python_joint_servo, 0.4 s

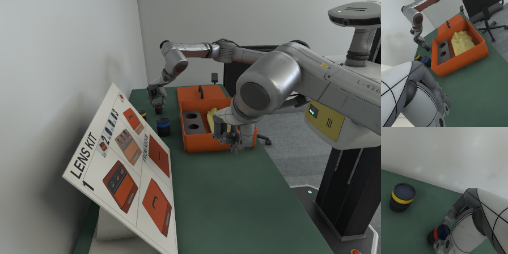R joints 86 54 -67 74 -119 84 -112, 768 -252 866, 0 0 -100, 86 -51 0, 16, tips 15 27 134, 17 71 135, 7 48 68, -11 46 61. L joints 75 85 -47 108 126 -76 -30, 561 305 973, 0 0 -100, -25 97 0, 0, tips 23 -48 87, 19 -51 134, 6 -47 81, -11 -44 72. Torso joints 498. Base. Camera 698 751 1300, -7 -87 -49, -99 10 -3
right.servo_j([1.498, 0.945, -1.162, 1.289, -2.085, 1.473, -1.963])
right.gripper.move(0.016)
right.move_thumb(0.015, 0.027, 0.134)
right.move_index(0.017, 0.071, 0.135)
right.move_middle(0.007, 0.048, 0.068)
right.move_ring(-0.011, 0.046, 0.061)
left.servo_j([1.315, 1.491, -0.812, 1.892, 2.206, -1.321, -0.520])
left.gripper.move(0.000)
left.move_thumb(0.023, -0.048, 0.087)
left.move_index(0.019, -0.051, 0.134)
left.move_middle(0.006, -0.047, 0.081)
left.move_ring(-0.011, -0.044, 0.072)
torso.move(0.498)
base.move(0.000, 0.000, 0.000)

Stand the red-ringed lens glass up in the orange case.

right.servo_j([1.562, 1.000, -1.152, 1.393, -2.055, 1.598, -1.875])
right.gripper.move(0.001)
right.move_thumb(0.015, 0.042, 0.130)
right.move_index(0.019, 0.057, 0.132)
right.move_ring(-0.011, 0.046, 0.060)
left.move_thumb(0.023, -0.048, 0.086)
left.move_index(0.018, -0.051, 0.134)
left.move_ring(-0.011, -0.043, 0.072)
